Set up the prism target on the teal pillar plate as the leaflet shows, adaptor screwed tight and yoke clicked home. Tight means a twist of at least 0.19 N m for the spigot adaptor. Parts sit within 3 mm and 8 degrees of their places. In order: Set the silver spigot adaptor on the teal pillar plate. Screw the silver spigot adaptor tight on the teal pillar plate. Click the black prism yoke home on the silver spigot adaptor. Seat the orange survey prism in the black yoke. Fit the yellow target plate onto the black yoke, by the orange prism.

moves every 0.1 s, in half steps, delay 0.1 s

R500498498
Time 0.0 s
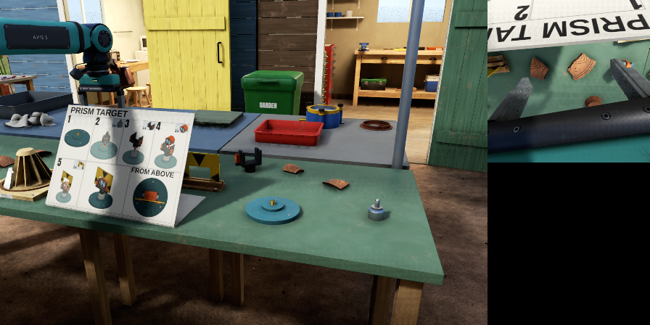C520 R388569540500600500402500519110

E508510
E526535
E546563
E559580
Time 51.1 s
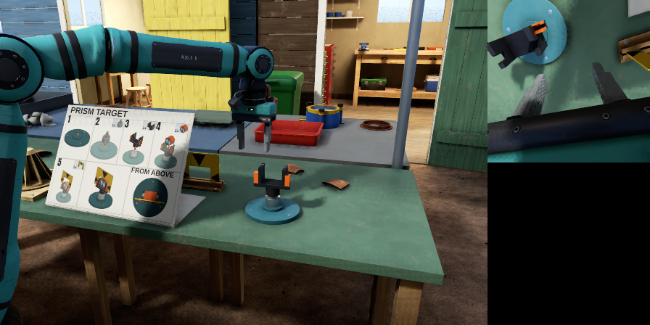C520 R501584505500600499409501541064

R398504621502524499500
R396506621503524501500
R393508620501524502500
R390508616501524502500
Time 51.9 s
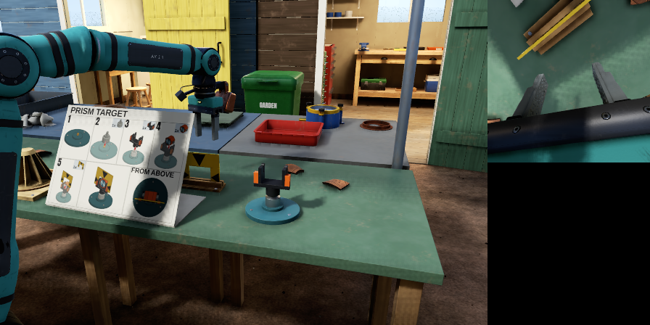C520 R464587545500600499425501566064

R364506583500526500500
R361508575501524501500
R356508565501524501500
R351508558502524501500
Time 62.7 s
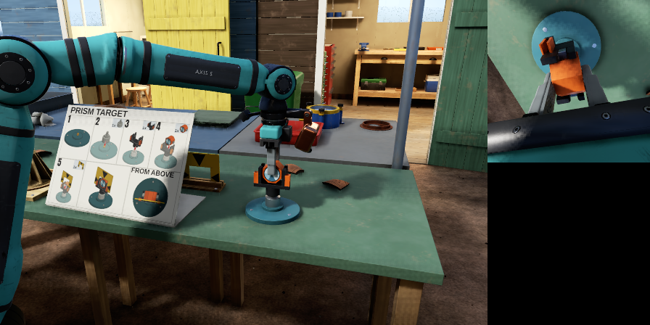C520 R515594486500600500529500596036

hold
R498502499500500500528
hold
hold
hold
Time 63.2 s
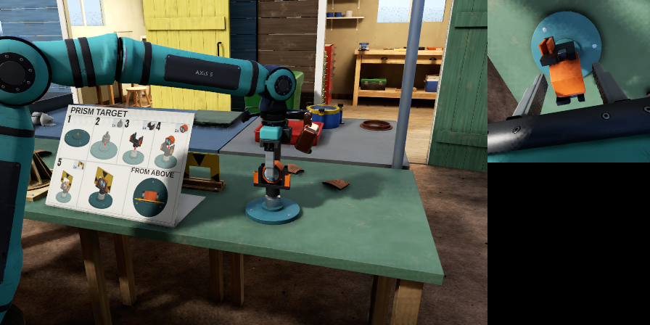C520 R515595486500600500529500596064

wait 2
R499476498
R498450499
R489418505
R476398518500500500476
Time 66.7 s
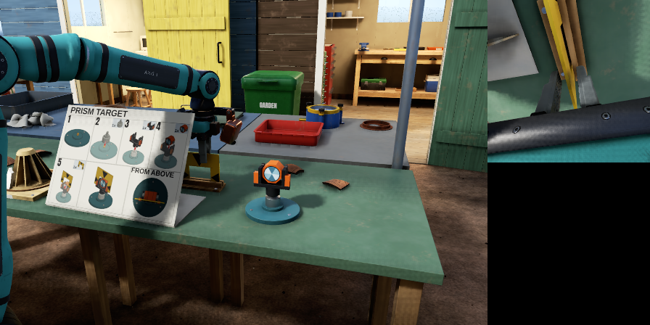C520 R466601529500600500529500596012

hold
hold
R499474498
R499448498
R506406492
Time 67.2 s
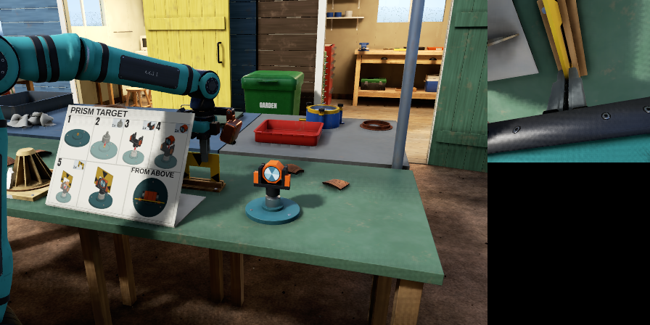C520 R466601529500600500529500596003

R514376483
R533364465
R551368449
R573386430
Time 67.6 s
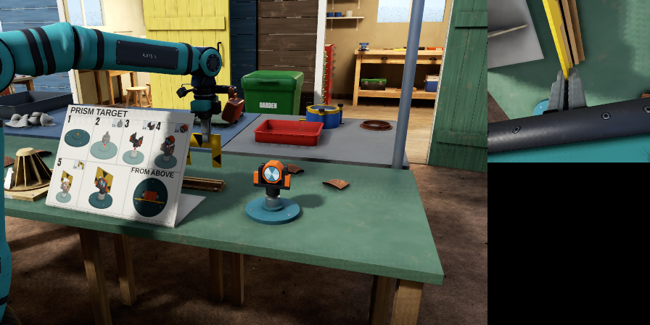C520 R468582526500600500529500596003

R586402418
R596420408
R602434402
R607446397
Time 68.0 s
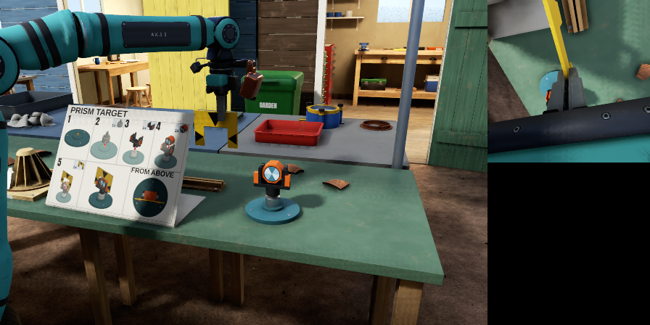C520 R483565513500600500529500596003

R609456396
R609468396
R604480402
R589496415
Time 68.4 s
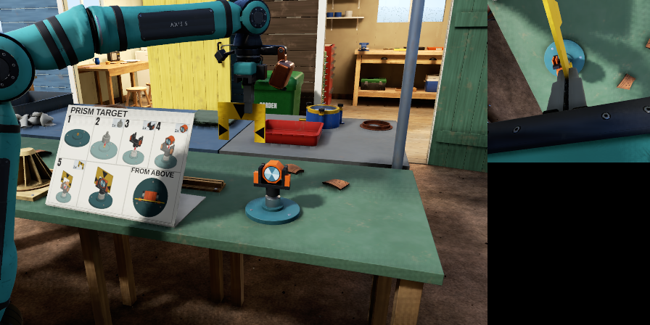C520 R502556496500600500529500596003

R573512430
R553534446
R538550461
R520554477
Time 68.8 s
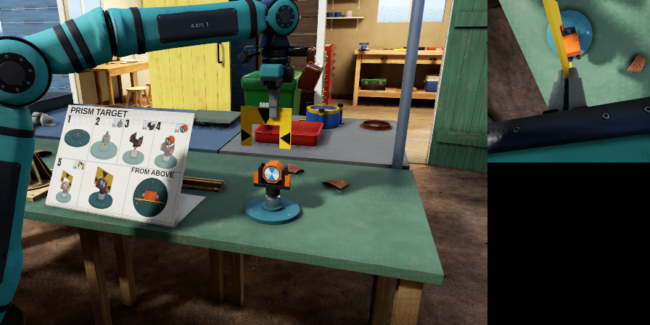C520 R516558483500600500529500596003

R509546489
R501528496
hold
R498502499
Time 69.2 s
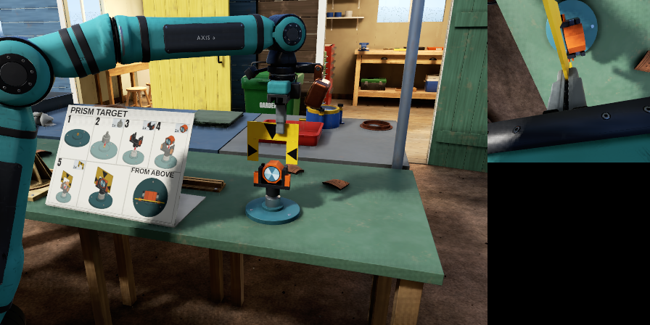C520 R519567480500600500529500596003

hold
hold
hold
R498504499
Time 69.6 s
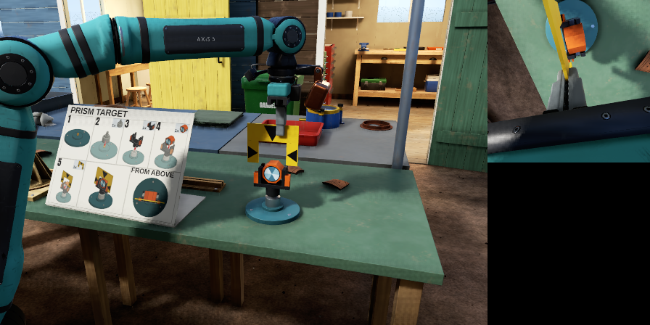C520 R519567480500600500529500596003

R498512499
R498516499
R498518499
R498516499
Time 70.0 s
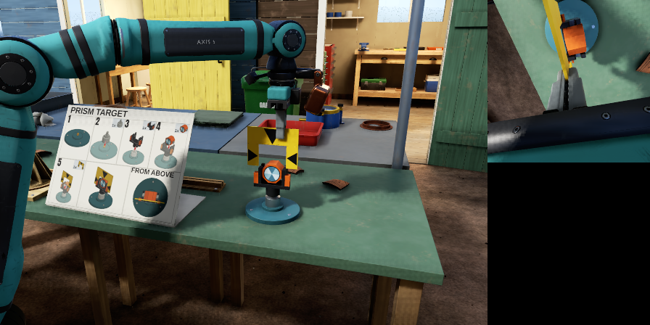C520 R519570480500600500529500596003

R498514499
R498508499
hold
hold
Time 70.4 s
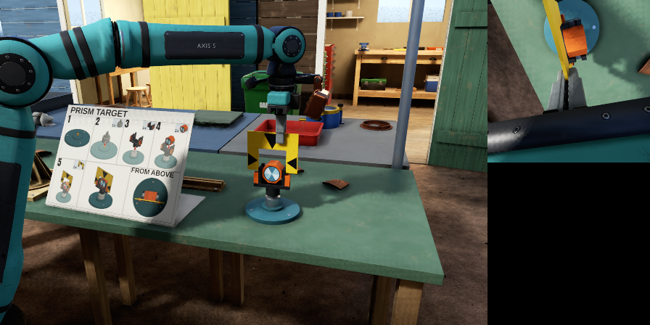C520 R519573480500600500529500596003

hold
R497504497
R497510497
R498520499
R498526499
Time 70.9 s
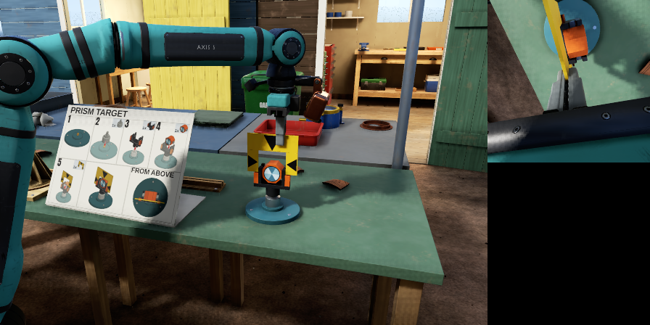C520 R519574480500600500529500596003

R498530499
R498530499
R498524499
R498518499
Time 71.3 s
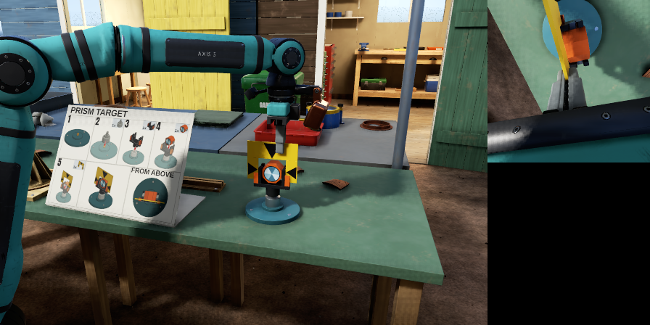C520 R519580480500600500529500596003

R498510499
hold
hold
hold
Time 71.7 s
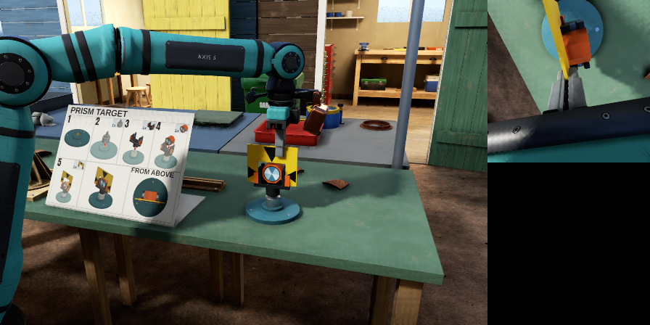C520 R519581480500600500529500596003

R499500498500500500537
hold
hold
R498498499
hold
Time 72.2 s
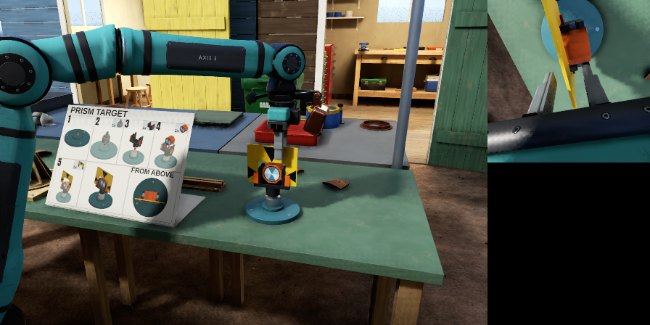C520 R519582480500600500529500596040

hold
hold
hold
hold
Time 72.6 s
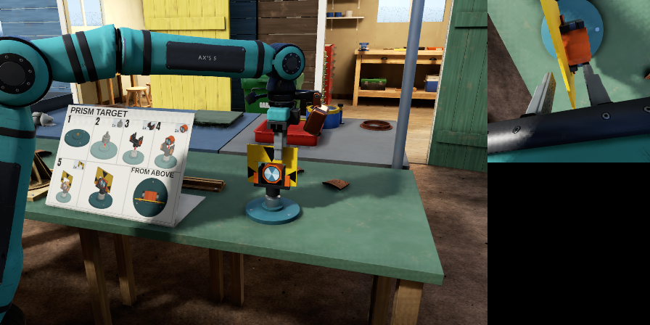C520 R519582480500600500529500596040

R498480499
R498458499
R498422499
R498396499
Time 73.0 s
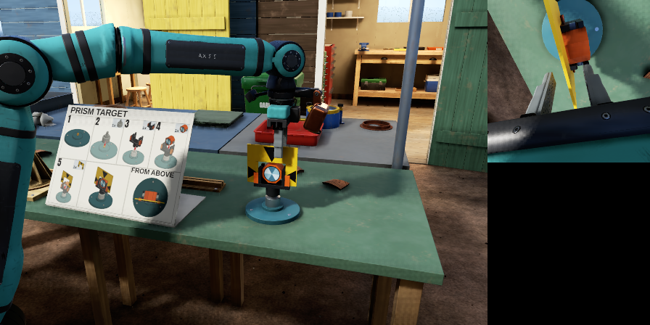C520 R519579480500600500529500596040

R498384499
R498392499
R498418499
R498444499
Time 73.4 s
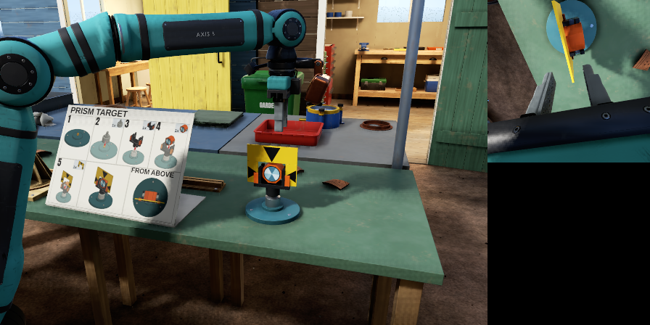C520 R519561480500600500529500596040

R498468499
hold
hold
hold
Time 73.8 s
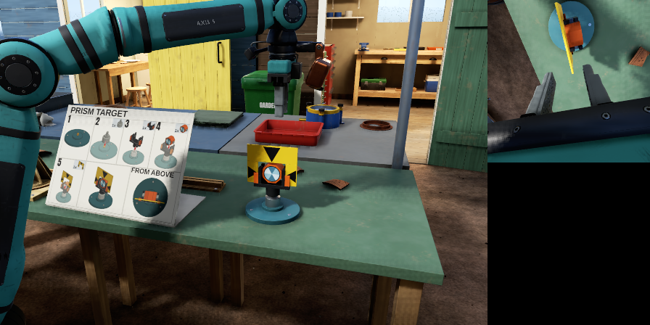C520 R519554480500600500529500596040

hold
hold
hold
hold
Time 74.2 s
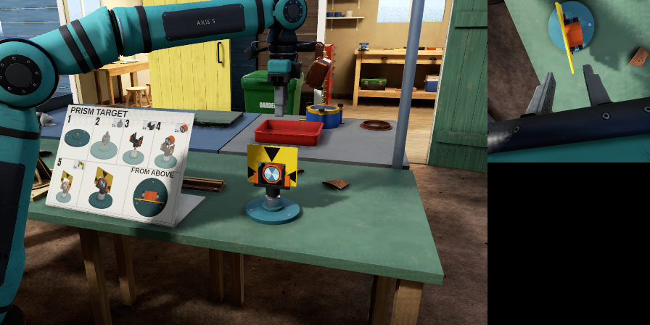C520 R519554480500600500529500596040

hold
hold
hold
hold
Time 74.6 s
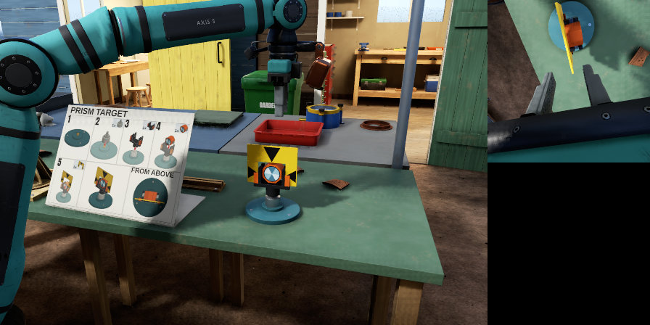C520 R519554480500600500529500596040

done
